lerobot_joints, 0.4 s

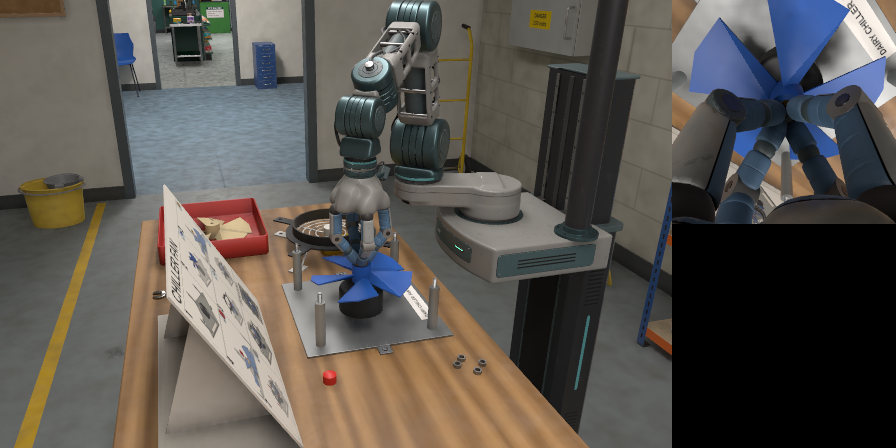R joints 20 -69 9 116 0 56 -41, 433 195 119, 0 0 -100, 0 100 0, 7, tips 0 -12 156, 17 0 157, 0 15 156, -9 0 157. Torso joints 597. Base. Camera 723 1159 597, -23 -90 -38, -97 25 -1
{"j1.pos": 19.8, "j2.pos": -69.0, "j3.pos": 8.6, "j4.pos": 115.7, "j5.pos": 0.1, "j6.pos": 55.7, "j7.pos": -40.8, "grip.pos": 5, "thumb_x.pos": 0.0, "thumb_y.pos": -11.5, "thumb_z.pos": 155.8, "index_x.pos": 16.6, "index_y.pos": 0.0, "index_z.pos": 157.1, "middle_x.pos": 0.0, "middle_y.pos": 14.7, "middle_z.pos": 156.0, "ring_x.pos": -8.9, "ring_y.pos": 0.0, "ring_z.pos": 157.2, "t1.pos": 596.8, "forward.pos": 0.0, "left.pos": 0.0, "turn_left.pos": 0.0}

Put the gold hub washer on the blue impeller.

{"j1.pos": 19.8, "j2.pos": -69.0, "j3.pos": 8.7, "j4.pos": 115.7, "j5.pos": 0.1, "j6.pos": 55.5, "j7.pos": -40.8, "grip.pos": 12, "thumb_x.pos": 0.0, "thumb_y.pos": -23.5, "thumb_z.pos": 156.8, "index_x.pos": 22.6, "index_y.pos": 0.0, "index_z.pos": 156.1, "middle_x.pos": 0.0, "middle_y.pos": 23.7, "middle_z.pos": 155.9, "ring_x.pos": -21.9, "ring_y.pos": 0.0, "ring_z.pos": 156.1, "t1.pos": 596.7, "forward.pos": 0.0, "left.pos": 0.0, "turn_left.pos": 0.0}
